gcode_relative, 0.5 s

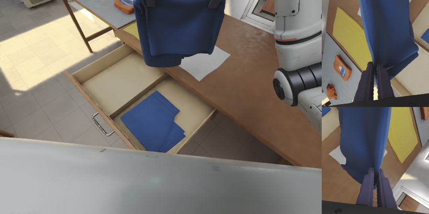R 615 -101 482, 62 1 -79, 79 4 62, 8. L 610 82 480, 61 1 -79, -79 -4 -61, 7. Base. Head 6 60. Camera 136 7 674, 50 5 -87, 10 -100 0

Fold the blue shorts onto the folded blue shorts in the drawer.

T1 G91 G1 X-18.6 Y-2.0 Z-0.8 A0.6 B1.1 C-3.7 S4.9
T2 G91 G1 X-0.5 Y-9.3 Z-0.9 A0.4 B1.4 C-3.7 S6.8
